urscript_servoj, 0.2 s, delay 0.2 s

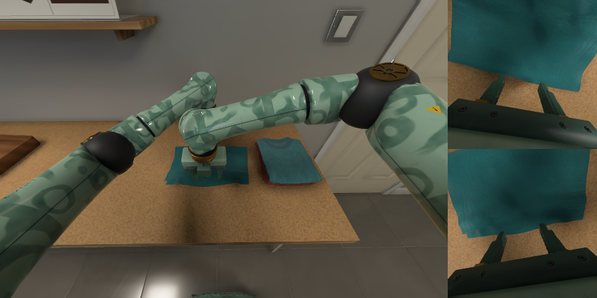R joints 113 2 -107 95 116 -86 115, 466 52 869, 13 1 -99, 4 -100 -1, 65. L joints 87 4 -62 56 107 -128 -88, 625 61 869, 0 1 -100, -4 100 1, 65. Torso joints 231. Base. Head 0 46. Camera 195 0 1265, 70 0 -72, 0 -100 0
servoj([1.9747, 0.0426, -1.8666, 1.6638, 2.0285, -1.4999, 2.0045]) # right
rq_move(105) # right
servoj([1.5139, 0.0777, -1.0876, 0.9742, 1.8615, -2.2260, -1.5340]) # left
rq_move(105) # left
set_torso([0.231])
set_base([0.000, 0.000, 0.0000])
set_head([0.0006, 0.7986])

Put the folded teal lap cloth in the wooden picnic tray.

servoj([1.9739, 0.0250, -1.8734, 1.6538, 2.0182, -1.4891, 2.0458]) # right
servoj([1.5108, 0.0581, -1.0842, 0.9542, 1.8325, -2.2076, -1.5816]) # left
set_base([0.000, 0.000, -0.0001])
